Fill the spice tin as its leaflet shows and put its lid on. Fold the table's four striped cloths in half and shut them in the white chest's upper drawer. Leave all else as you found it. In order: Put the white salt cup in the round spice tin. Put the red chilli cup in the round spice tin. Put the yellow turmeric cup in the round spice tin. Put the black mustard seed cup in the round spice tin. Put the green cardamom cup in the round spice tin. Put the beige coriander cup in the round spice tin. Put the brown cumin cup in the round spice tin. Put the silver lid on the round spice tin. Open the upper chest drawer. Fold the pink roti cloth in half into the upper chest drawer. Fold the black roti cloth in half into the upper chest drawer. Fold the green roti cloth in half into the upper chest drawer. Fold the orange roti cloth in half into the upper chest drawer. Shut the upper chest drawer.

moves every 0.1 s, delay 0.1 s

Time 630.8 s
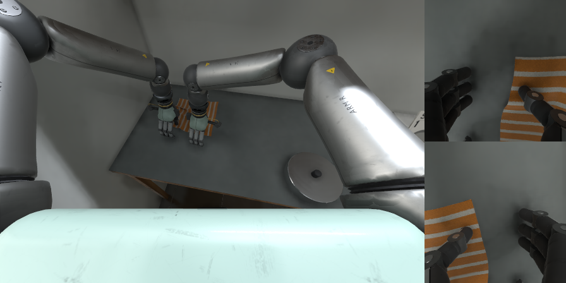C558 R487644345497600491473490404065t500458645i523541647m500540647r477541647e552541323 L452642358497600491527510596066t500543645i523459647m500459646r477459647e419523316 E500558

R502502497499499500500 L501501496e499506502
R503502496 L502501494499499500500e495508501
R504502495 L502501493t500498500e496508501
R505502494499499499500t500500499 L502501491499499500500t500497500e496508501
R506502493 L502501491e496508501
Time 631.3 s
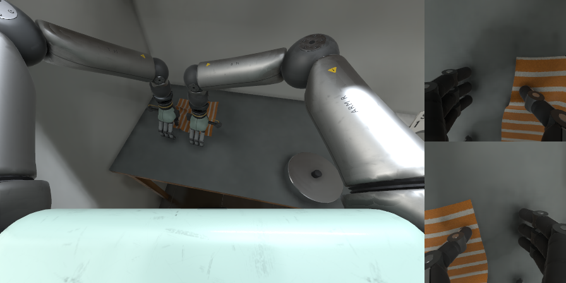C558 R488644344497600491474491404066t500457645i523541647m500540647r477541647e552541323 L453642356498600491526509596068t500544645i523459647m500459646r477459647e416525315 E500558

R506502494498499500500 L503501491499499501500t500496500e497507501
R505502495 L503500491e497508501
R505502494499499500500t500502500 L503501491499499500500e496509501
R505502493 L503501492499499500500t500496500e496508501
R505501493499499500500t500503501 L503500491499499500500e497508501
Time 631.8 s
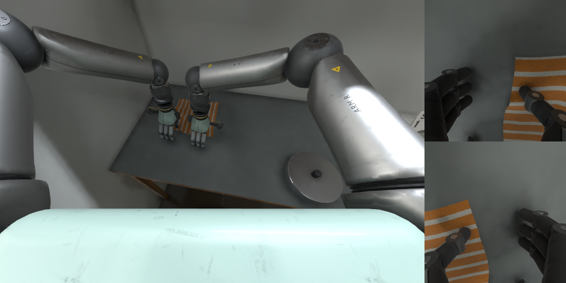C558 R490644342497600491476491403067t500455644i523541647m500540647r477541647e555541323 L454642353498600491524509597067t500543645i523459647m500459646r477459647e412528315 E500558

R505501494 L502500491499499500500e498508501
R505502494498499500500t500504501 L502501491499499500500t500496500e495509500
R505502494498499500500t500505500 L503501491499499500500e497510501
R505502493499499500500 L502501491499499501500e497509501
R505502493499499500500t500506500 L502501491499499501500e498508501
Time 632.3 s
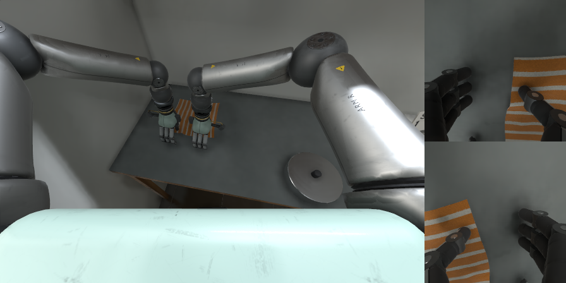C558 R492644340497600491479491403067t500456645i523541647m500540647r477541647e557540323 L455643349498600491521510597066t500543645i523459647m500459646r477459647e409532314 E500558

R505502493 L503501492499499500500
R505502494498499499500 L503500491499499500500
R505502494 L502500491499499500500
R504502493499499500500t500505500 L502501492499499500500
R504502494499499500500 L502501494
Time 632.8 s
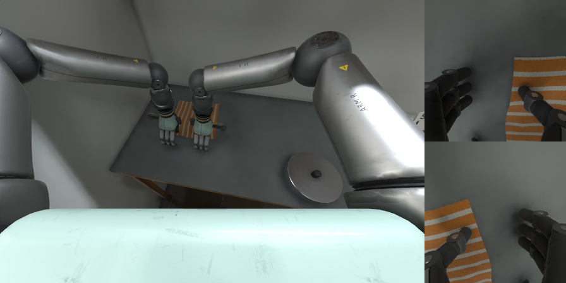C558 R493644338498600491481491402066t500457645i523541647m500540647r477541647e558540323 L456643346498600491519509598066t500542645i523459647m500459646r477459647e407532313 E500558

Rt500506500 L502500495
hold
R502502497498500500500
Lt500497500
hold
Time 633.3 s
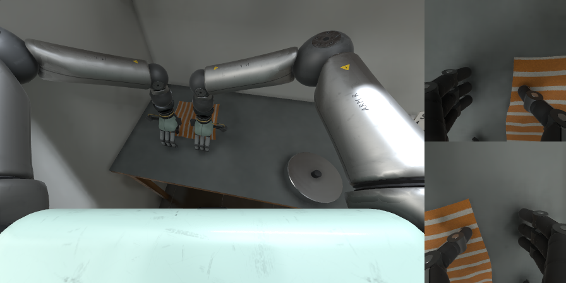C558 R493644338498600491481491402065t500457645i523541647m500540647r477541647e558540323 L456643345498600490519510598066t500542645i523459647m500459646r477459647e407532313 E500558

Rt500503500i500498500m500498500r500498500 Li500502500m500502500r500502500
R502501496t500501500i500495500m500495500r500495500 Lt500494500i500505500m500505500r500505500
R502499496i500491500m500491500r500491500 L501498498t500491500i500509500m500509500r500509500
R502495497t500501500i500490500m500495500r500490500 L501494498t500489500i500511500m500510500r500510500
R501490500i500495500m500495500r500495500 L501490501500499501500t500492499i500504500m500504500r500504500
R501488506500500500500t500501500i500499500m500499500r500499500 L502489506t500499500
R502489512501499500500t500510499i500496499m500495499r500496499 L503490512501499500500t500499500i500502500m500502500r500502500
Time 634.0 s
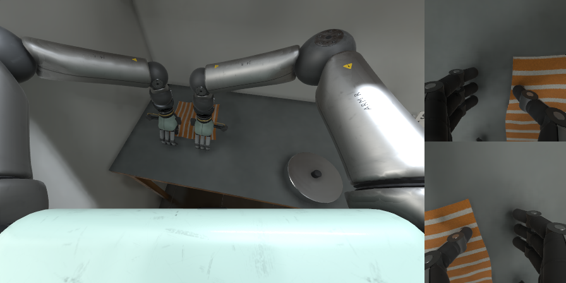C558 R493641338498599490481490402058t500458645i523532647m500533647r477532647e559538323 L456640345498599490518510598047t500533645i523468647m500468647r477468647e407531313 E500558

R503493520t500501500i500498500m500499500r500498500 L504493520t500493499i500505499m500504499r500505499
R503496526502499500500t500503500i500498500m500497500r500497500 L505497526502499500500t500481495i500511498m500510498r500511498
R504496529502498500500t500504500r500499500 L507498529502498500500t500499500i500502500m500502500r500501500
R504496530502498499500 L507497529502498499500m500499501
R504496529503498499500t500505500 L507496529503498499500i500496501r500496501
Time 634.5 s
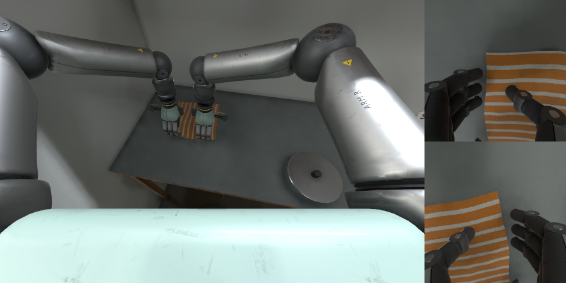C558 R495638353499600492484492402048t500464645i523530647m500530646r477529647e554537322 L459637360499600493516508598036t500526644i523473646m500473646r477473646e414531316 E500558

R503496529503498500500t500505500 L506497529
R503497528503499500500t500508499i500495499m500496499r500496499 L506497528502499500500
R503497528502499500500t500519495i500489498m500489498r500490498 L506497528503498500500
R504497527502498500500t500501500i500501500m500501500r500501500 L506497526503498500500
R503497524502498500500i500504501m500503501 L505497524
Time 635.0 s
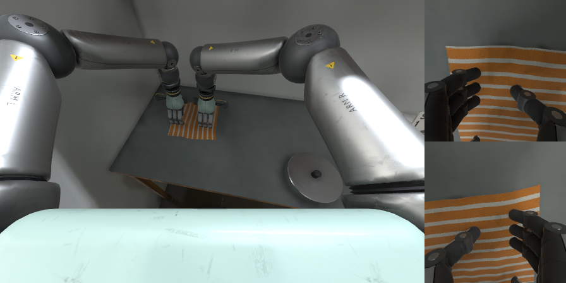C558 R496637367499600496487496401030t500476643i523523646m500524645r477524646e546538321 L461636374500600496513504599042t500531645i523471647m500471647r477471647e425534320 E500558

R502498515502499500500i500506501 L504498516502499500500
R501498507 L502499507
L501499501
R501499499m500501500
hold
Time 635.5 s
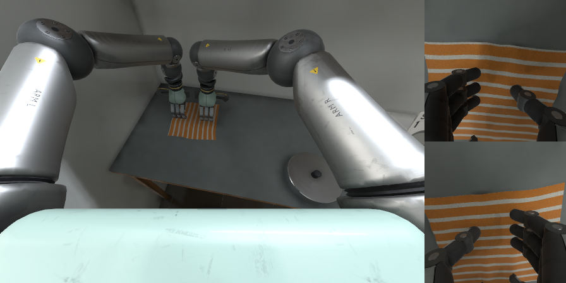C558 R496637374499600498488498401042t500469645i523529647m500529647r477529646e543539321 L462636381500600498512502599042t500531645i523471647m500471647r477471647e429535321 E500558

hold
R501502498 L500501499
R500504497 L499503498
R499509497 L499508497
R499513497 L499512497
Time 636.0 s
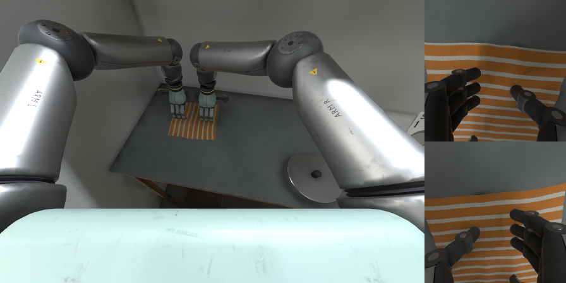C558 R496640373499600498488498401042t500469645i523529647m500529647r477529646e543540321 L462638380500600498512502599042t500531645i523471647m500471647r477471647e429536321 E500558

R499513497 L499512497
R500510498501500500500 L499510498
R501508498 L500507498
R501506498 L500505498
R501503498 L501503498
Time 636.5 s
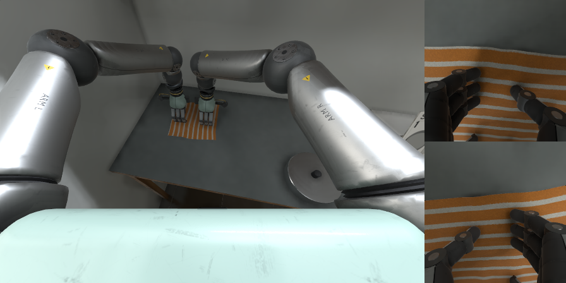C558 R495645373500600499488499401042t500469645i523529647m500529647r477529646e542544321 L461643380500600498512502599042t500531645i523471647m500471647r477471647e428539321 E500558

R501501498
R501501499
hold
L500501499
Lt500500501
Rt500501500i500498500m500498500r500499500 Lt500499501i500502500m500502500r500502500
Rt500505500i500495500m500495500r500495500 Lt500496501i500505500m500505500r500505500
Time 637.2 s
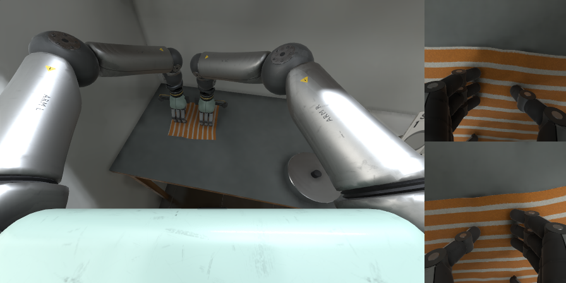C558 R495645373500600498488498401042t500469645i523529647m500529647r477529646e542544321 L461643380500600499512501599042t500530645i523471647m500471647r477471647e428540321 E500558

R501501499500500500500t500508500i500491500m500491500r500492500 Lt500493500i500509500m500509500r500509500
Rt500511500i500489500m500489500r500489500 Lt500489500i500510500m500507500r500507500
Rt500502500i500497500m500498500r500499500 Lt500494500i500505500m500505500r500505500
Rt500506498i500493498m500498499r500498499 Lt500494500i500504500m500505500r500505500
Rt500506498i500491498m500497499r500497499 Lt500498499i500501500m500501500r500501500
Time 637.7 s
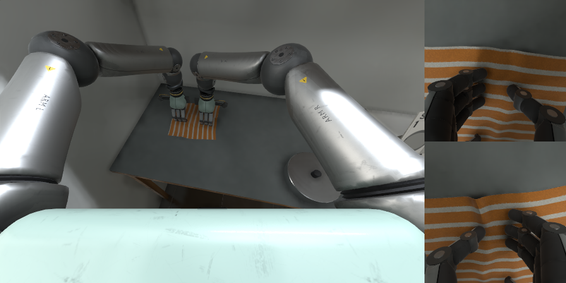C558 R495645373500600498488498401027t500477645i523527647m500522647r477521646e541544321 L461643381500600499512501599028t500525646i523481647m500480647r477480647e428539322 E500558

Lt500494498i500503499m500502499r500502499
Rr500497500 Lt500491497i500504499m500503499r500503499
hold
Rt500502500r500499500
Rm500499500
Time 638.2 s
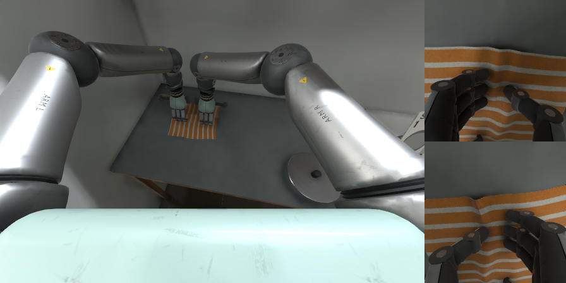C558 R495645373500600498488498401017t500483643i523522646m500518646r477518646e541544321 L461644380500600499512501599017t500518643i523485646m500484646r477484646e428540321 E500558

Ri500495499r500499500 Lt500497500i500502500m500501500r500501500
Rt500501500m500499500
Rt500501500i500495500m500499500r500499500 Lm500502500r500502500
Rm500498500 Lt500498500i500502500
Rt500501500r500498500 Lm500502500
